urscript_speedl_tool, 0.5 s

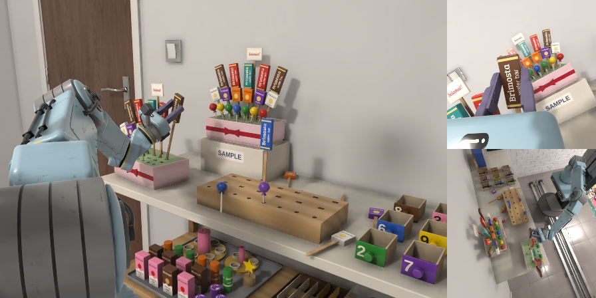R -126 157 1071, 71 -56 43, 67 33 -67, 31. Base. Camera 391, 0 25 97, 100 -1 0

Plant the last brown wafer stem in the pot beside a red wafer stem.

speedl(in_tool([-0.005, 0.000, -0.004, 0.00, 0.00, 0.00]), a=5)
rq_move(165)
set_base([0.000, 0.000, 0.000])
